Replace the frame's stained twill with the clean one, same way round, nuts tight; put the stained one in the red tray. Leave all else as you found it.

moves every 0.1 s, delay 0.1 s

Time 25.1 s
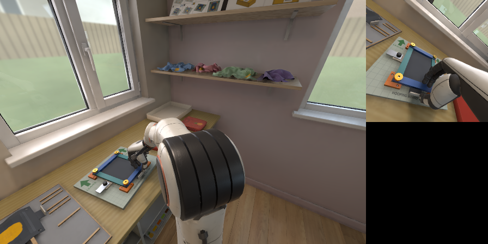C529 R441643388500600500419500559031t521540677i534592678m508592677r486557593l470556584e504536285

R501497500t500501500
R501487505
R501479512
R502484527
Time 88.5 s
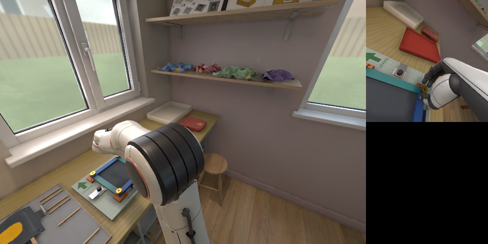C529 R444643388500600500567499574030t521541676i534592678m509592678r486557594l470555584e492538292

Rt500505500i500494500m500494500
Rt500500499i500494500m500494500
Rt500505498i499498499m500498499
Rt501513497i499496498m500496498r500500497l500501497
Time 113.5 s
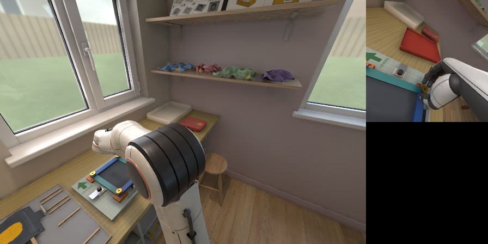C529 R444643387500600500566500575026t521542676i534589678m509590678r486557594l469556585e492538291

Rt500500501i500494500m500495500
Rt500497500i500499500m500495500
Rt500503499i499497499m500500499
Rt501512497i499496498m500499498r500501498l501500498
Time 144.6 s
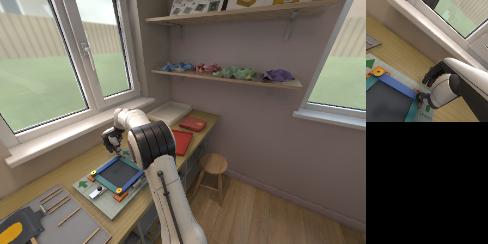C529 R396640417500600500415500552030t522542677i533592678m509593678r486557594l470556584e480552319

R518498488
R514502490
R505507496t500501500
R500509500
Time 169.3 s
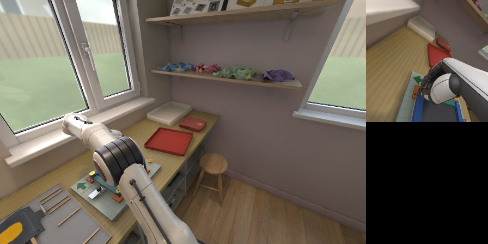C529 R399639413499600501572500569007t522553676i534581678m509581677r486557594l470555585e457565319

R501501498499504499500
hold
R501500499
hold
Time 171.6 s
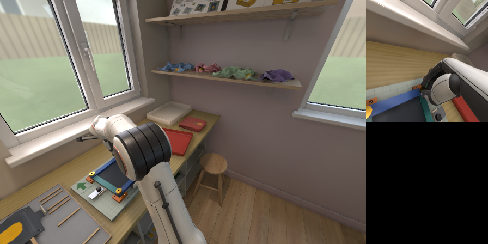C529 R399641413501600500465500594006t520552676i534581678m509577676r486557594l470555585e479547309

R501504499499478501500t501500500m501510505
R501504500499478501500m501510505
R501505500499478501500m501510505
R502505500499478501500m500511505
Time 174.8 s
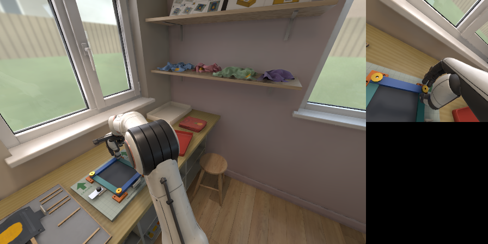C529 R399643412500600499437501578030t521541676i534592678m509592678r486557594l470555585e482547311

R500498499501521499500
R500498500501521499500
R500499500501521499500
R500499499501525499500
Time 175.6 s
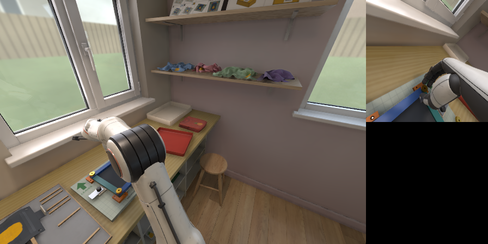C529 R399642412499600500512500599030t521541676i534592678m509592678r486557594l470555585e472550310

R500499500500541498500
R501499500500540498500
R501500500500537499500
R501500500500535499500
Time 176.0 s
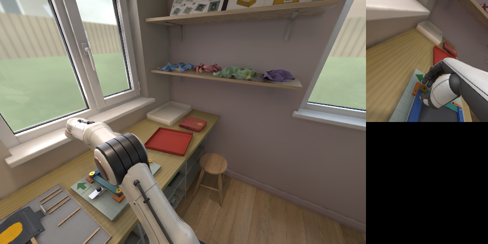C529 R399642412499600501560500580030t521541676i534592678m509592678r486557594l470555585e462558315

R501500499499525499500
R501501499499510499500
hold
hold
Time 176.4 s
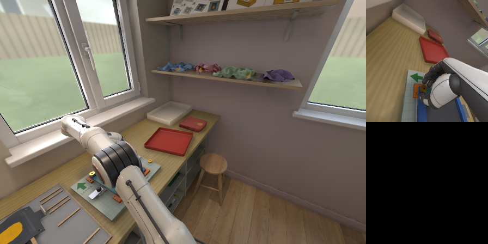C529 R399642412500600500581500559030t521541676i534592678m509592678r486557594l470555585e454570321

Ri500499500m500499500
Rt500506500i500495500m500495500
Rt500509500m500495500
Rt500504500i500495500m500495500
Rt500499500i500498500m500495500
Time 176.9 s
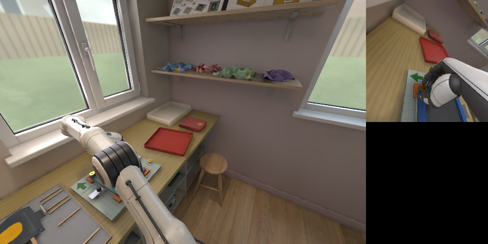C529 R399642412500600500581500559021t521546677i534588678m509588678r486557594l470555585e454570321

Rt501504499i499497499m500498499r500500499l500500499
Rt501512497i499495498m500496498r500500496l500500497
Rt501513497i499494498l501500496
Rt501507498i500496499m500499499r500500496l501501496
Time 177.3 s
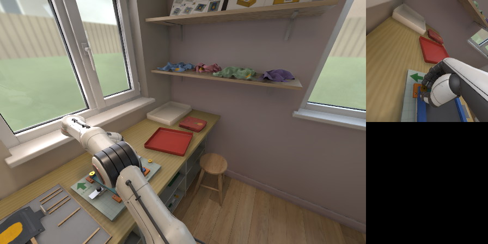C529 R399642412500600500581500559017t521548676i534587678m509584677r486557592l470555583e454570321

Rt501508498i499494499m500498499r500500496l501501496
R501500500t501510497i499493498r500500496l501501496
R501500500500489500500t501511497m500497499r500501496
R501500500500475500500t502513497i499491498m499496499r500501496l500501497
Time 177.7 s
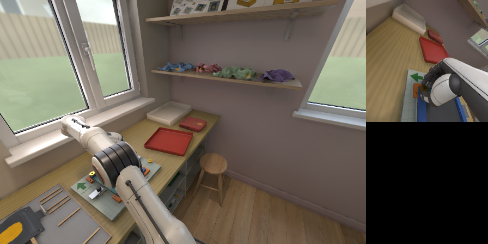C529 R399642412500600500581500559016t521548676i534587678m509584677r486557587l470556578e454570322

R501499498500467501500t502514496i498491497m499495498r500501496l500501497
R500499499500463501500t502516495i498490497m500494498r500501496l500501497
R500500499500460501500t502516495i498489497r499501497l500501497
R501499499500459501500i498489497r499501497
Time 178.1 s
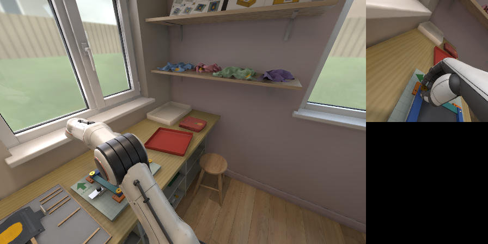C529 R399643412501600500546500589015t521549676i534587678m508583677r486558583l470558575e464557314

R500499498500462502500r499502498l500501498
R500500498501464502500l500501499
R500500499501467502500
R501500500500473502500
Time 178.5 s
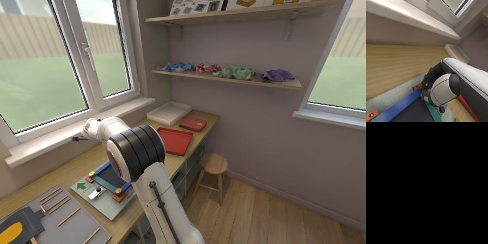C529 R399643412501600500489500599015t521549676i534587678m509583677r486560580l469559572e476548309

R501500500500478501500
R501500499500480501500
R501500499500480501500
R501500500499479501500
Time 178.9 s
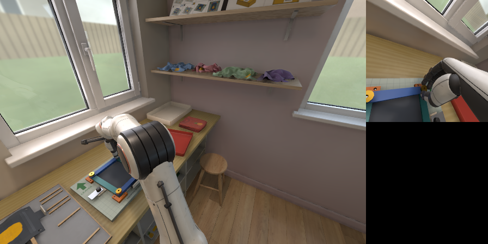C529 R399642412501600501449500586015t521549676i534587678m509583677r485560580l469559572e481546309

R501500499499479501500
R501500499499479501500
R501500499499479501500
R501500499499478501500
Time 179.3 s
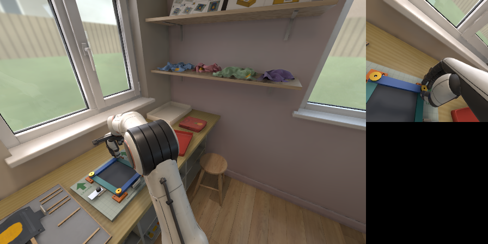C529 R399642412501600501425500566015t521549676i534587678m509583677r485560580l469559572e482548313

R501500499499476501500
R501500499499473501500
R501500499499471501500
R501501498499469500500
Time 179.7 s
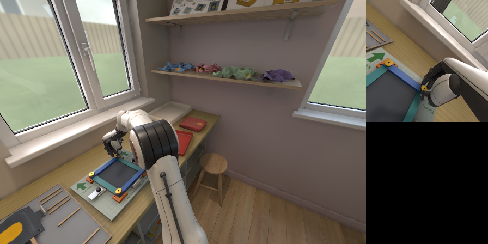C529 R399642412500600501407500537015t521549676i534587678m509583677r485560580l469559572e482551319

R500501498499464500500
R500501498498461500500
R501501499498464500500
R501501498498469500500
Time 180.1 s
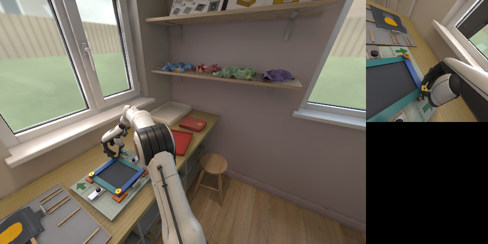C529 R399642412500600501402500478015t521549676i534586678m509583677r485560580l469559572e477565335

R501501498498472500500
R501501498498475499500
R501501498499485499500
hold
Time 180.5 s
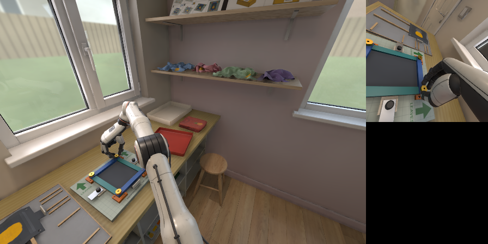C529 R399642412499600501418499442015t521549676i534586678m509582677r485560580l469559572e472580344

hold
hold
R501499499500500500500
hold
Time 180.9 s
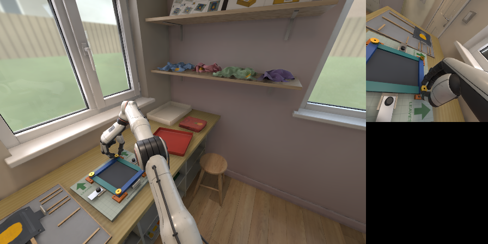C529 R399642412498600501419499441015t521549676i534586678m509582677r485560580l469559572e472581344

hold
hold
Rt502514496i498491497m499496498r500501499
R501500498t501506499i499496499m500498500
R501501498499500499500t500499500i500501500m500501500r500499500
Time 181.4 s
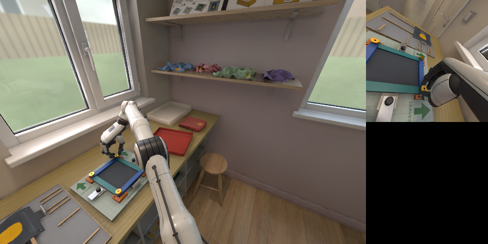C529 R399642412498600501419499441015t521549676i534587678m508582677r486560579l469559572e472581344

Rt500499500r500499500
Rt500499500i500502500m500502500
R501500498500500499500t501499500i500502500m500503500
Rt501496500i500505500m500506500r500500501l500500501
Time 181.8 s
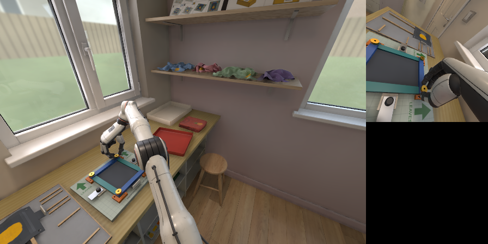C529 R399642412500600500419500441020t520546677i534589679m509584677r486559580l469559572e471582345

Rt501494500i500504500m501508501r500500505l499499502
Ri500502500m501507501r501499505l500497507
Rt500498500m500503501r501498510l500498505
Rr500498507l502498507
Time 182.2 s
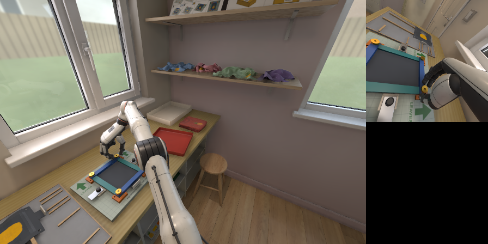C529 R399642412500600500419500441031t521540677i534592679m509593678r487558586l468557578e471582345

Rr499499506l502499506
R501498499r499500503
R501498499500508500500r500500503
R501498499500518500500r500500502l500500502
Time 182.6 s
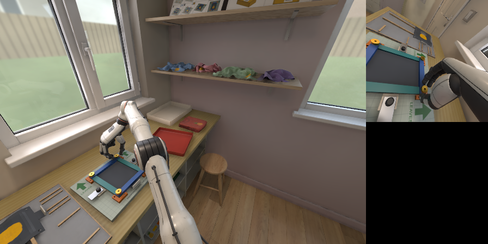C529 R399642412500600500418500442031t521541677i534592679m509592678r486557592l470556583e471582344

R501498499500523501500
R501498500501525501500
R501499500501528500500
R501498499501534500500
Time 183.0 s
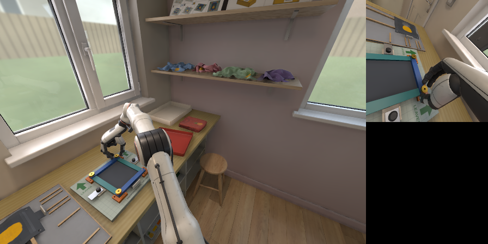C529 R399642412501600499402500480031t521541677i534592679m509592678r486557594l470556585e477564334

R501498499502538501500
R501497499502536501500
R501498499502531500500
R501499499502529500500
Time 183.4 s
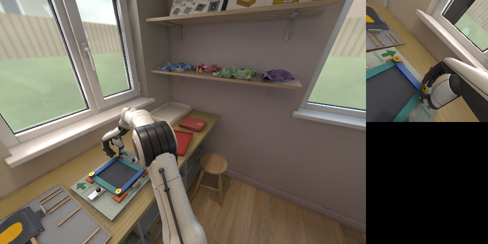C529 R399642412500600499404500527031t521541677i534592679m509592678r486557594l470556585e481554323

R500498498502527500500
R501498499501524500500
R500498499501522500500
R500499499501521499500
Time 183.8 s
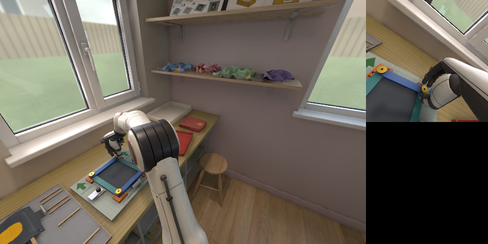C529 R399642412499600499424500565030t521541677i534592679m509592678r486557594l470556585e483547313

R500499499501521499500
R500498500501522500500
R500498499501521500500
R500499499501521499500
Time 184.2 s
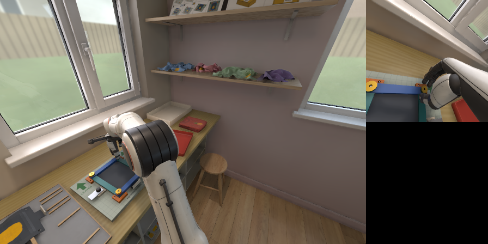C529 R399642412499600499446500584030t521541677i534592679m509592678r486557594l470556585e482546310

R500499499501522499500
R500499499501523499500
R501499500501528498500
R501499500501533498500
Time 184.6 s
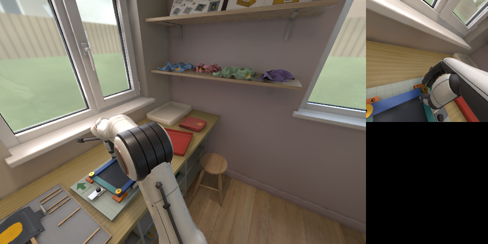C529 R399642411499600499477500597030t521541677i534592679m509592678r486557594l470556585e479546308

R500499500501537499500
R500499500500540499500
R500500500500541498500
R501500500500540498500
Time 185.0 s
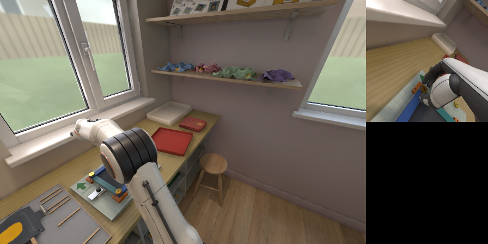C529 R399642412499600500534500594030t521541677i534592679m509592678r486557594l470556585e469552311

R501500499500537498500
R501500500500535499500
R500501499499525499500
hold
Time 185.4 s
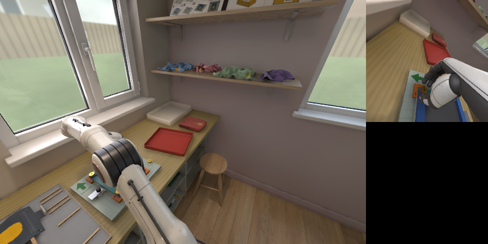C529 R399642412499600501580500560030t521541677i534592679m509592678r486557594l470556585e455569321

hold
hold
R501499500500500500500t500501500i500497500m500499500
R501499500t500505500i500493500m500495500
hold
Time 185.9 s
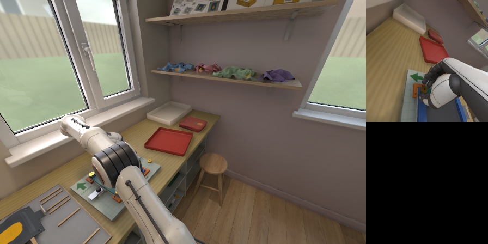C529 R399642412500600500581500559029t521541677i534591679m509592678r486557594l470556585e454570321

Rt500505500i500493499m500495500
Rt500499500m500495500
Rt500502499i500498499m500499499
Rt501510497i499496498m500497498r500500497l501500497
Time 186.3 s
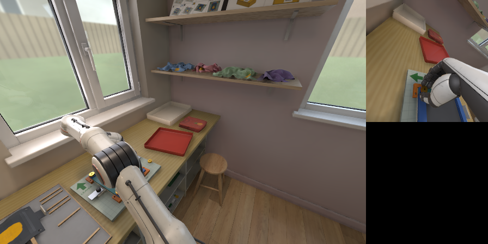C529 R399642412500600500581500559020t521544677i534584678m509585678r486557594l470556585e454570321

Rt501517495i498493498m500495497r500500496
Rt502519494i498491497m500493497r500500496l501501496
Rt502516495r500500496l501501496
R502500500t501510497i499493498m500496498r500500496
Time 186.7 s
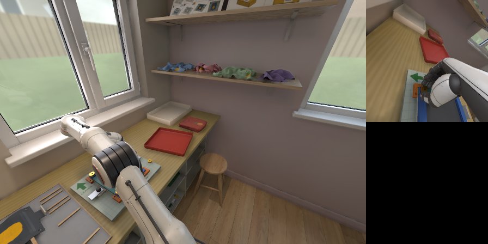C529 R399642412500600500581500559016t521547676i534584678m509585677r486557589l470557580e454570321

R502500500500490500500r500501496l501501497
R501500500500475500500t501511497r500501496l500501497
R501499499500466500500t501514497i499493498m499496499r500501496l500501497
R501499499500462501500t502516496i498492497m499495498r500501496l500501497
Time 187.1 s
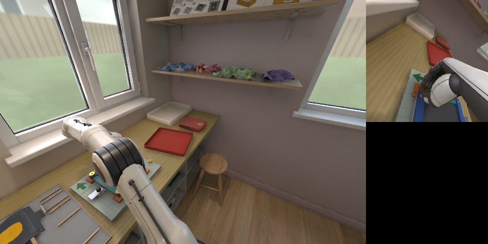C529 R399642412501600500564500577016t521547676i534583678m509584676r486558585l470558577e458564318

R501500499500460501500t502517495i498491497m500494498r499501496l500501497
R501500499500460501500i498490497m500493498l500501497
R501500499501462502500t501517495r499502498
R501500499501463502500
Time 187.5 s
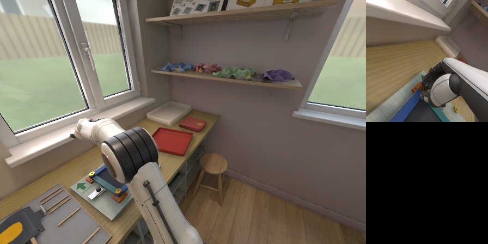C529 R399642412501600500503500600015t522548676i534584678m509584677r486559580l469559573e473549310

R501500499500467501500
R502500499500473501500r500502499
R502500499500478502500
R502500499500479502500
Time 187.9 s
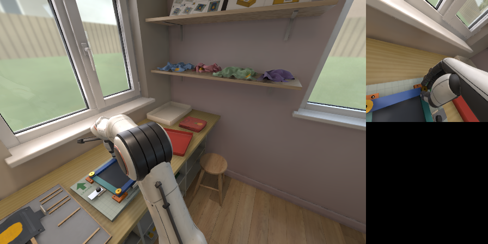C529 R399642412501600500464500593015t522548676i534584678m509584677r486561580l469559572e479547309

R502501500500479501500
R502501500500479501500
R502500500499479501500
R502501500499478501500
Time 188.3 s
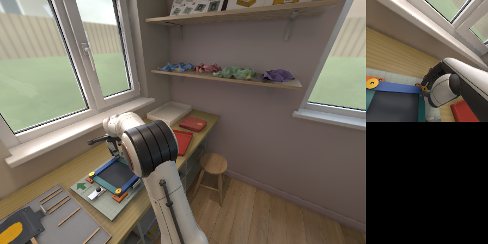C529 R399642412501600500433500575015t522548676i534584678m509584677r486561579l469559572e482547311

R501501500500478501500
R501501500500478501500
R501501500499476501500
R501501500499473501500
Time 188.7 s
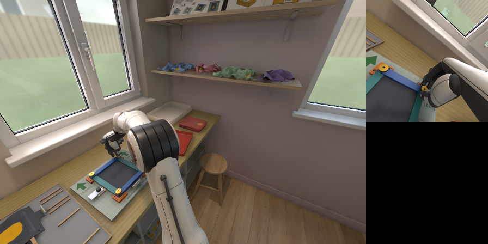C529 R399642412501600501412500548015t522548676i534584678m509584677r486561579l469559572e482549316

R501501500499471501500
R501501500499468501500
R501501500499464501500
R501501500499460500500
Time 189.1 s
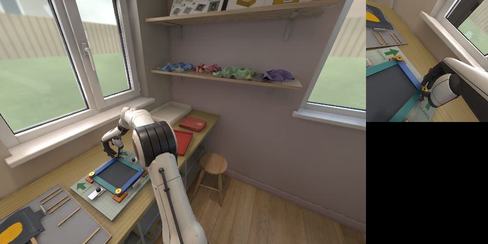C529 R399642412500600501400500501015t522548676i534584678m509584677r486561579l469559572e480557327

R501501500498463500500
R501501500498469500500
R501502500498472500500
R500502499499475500500t500515495i498489496
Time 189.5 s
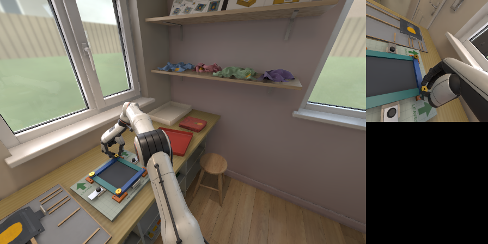C529 R399642412500600501410500457014t522548676i534584678m509584677r486561579l469559572e476569337

R500502499499485500500
hold
hold
hold
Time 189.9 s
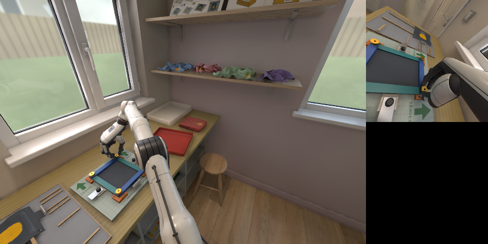C529 R399642412499600501419500441015t521548676i534583678m509584677r486561579l469559572e472580344

R501499499500500500500
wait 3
R500500499t501509498i499494498m500496498
R500501499t500502500i500499500m500499500
R500502499499499499500t500499500i500501500m500501500
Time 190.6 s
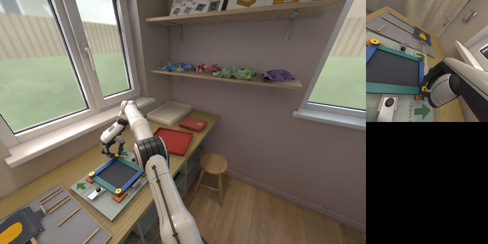C529 R399642412499600501419500442015t521547676i534583678m509584677r486561579l469559572e472580344

Rt500499500i500502500m500502500
Rt500499500i500502500m500502500
Rt500498500i500503500m500503500
Rt500495500i500507500m500506500r500498503l500498503
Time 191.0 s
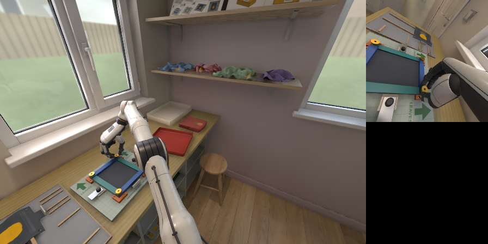C529 R399642412500600500419500441020t521545676i534586678m509586677r486561579l469559572e471582345

Rt500494500m500506500r500499505l500498505
Rt500497500r501496506l501496506
Rt501500500r500498508l501498507
Rr500500506l501500505
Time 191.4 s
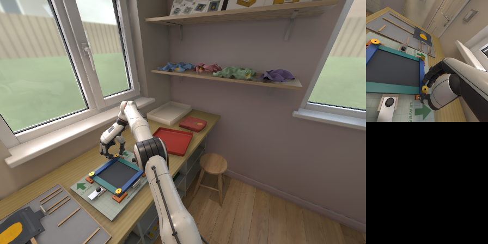C529 R399643412500600500419500441031t521540676i534592678m509592677r486558585l469556578e471582345

Ri499500500r499501505l500501504
R501499499500504501500r500500503l501500503
R501499499500514501500
R501498499501521500500r500499502
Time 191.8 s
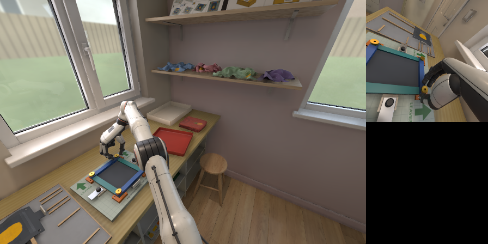C529 R399643411500600499418500443031t521541676i533592678m509592677r486558591l469556583e472581344

R501498499501524500500l500500501
R501498500501527500500
R501498500501532501500
R501498499501537501500
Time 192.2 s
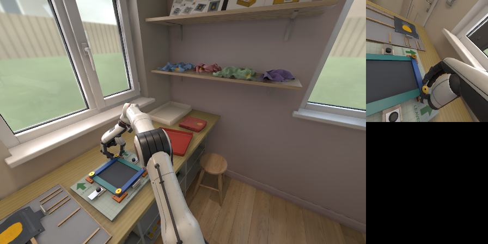C529 R399643412501600499403501475031t522541676i533592678m509592677r486557593l470555585e477566335

R501498499502537500500
R500498499502533500500
R500498499502529501500
R501499499502528500500
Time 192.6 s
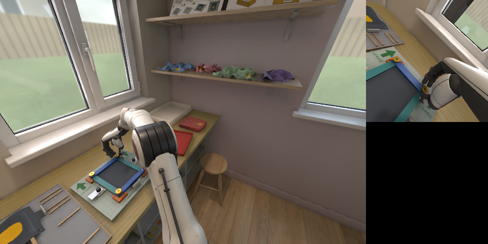C529 R399643412500600499406501533031t522541676i533592678m509592677r486557593l470555585e482551319

R501499499502526500500
R500498499501523500500
R500498499501521500500
R500498499501521499500
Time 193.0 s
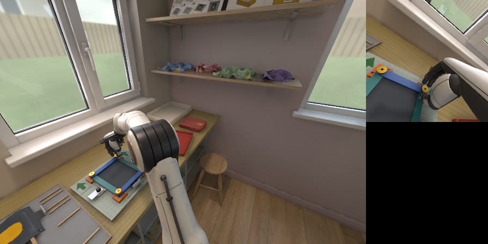C529 R399643412499600499425500566031t522541676i533592678m509592677r486557593l470555585e483547312

R500499499501521499500
R500499499501521499500
R500499500501521499500
R499499500501521499500
